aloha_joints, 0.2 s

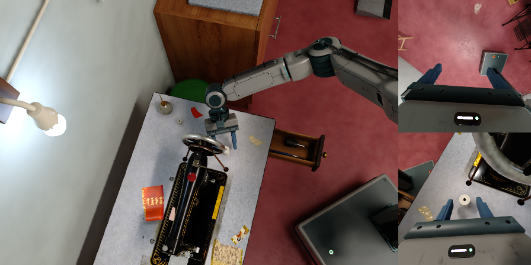R joints -7 56 71 101 -76 -101, 422 -569 135, 19 61 -77, 95 -30 0, 56. L joints 3 119 90 119 -93 0, 440 619 664, 0 0 -100, 0 -100 0, 110. Torso joints 806. Camera 603 -217 1395, -9 -34 -94, -87 48 -9
[0.055, 2.073, 1.565, 2.073, -1.629, -0.006, 1.00, -0.130, 0.982, 1.236, 1.760, -1.325, -1.758, 0.51, 0.806]

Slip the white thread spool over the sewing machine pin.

[0.056, 2.072, 1.565, 2.072, -1.629, -0.005, 1.00, -0.115, 0.955, 1.228, 1.734, -1.330, -1.757, 0.51, 0.806]
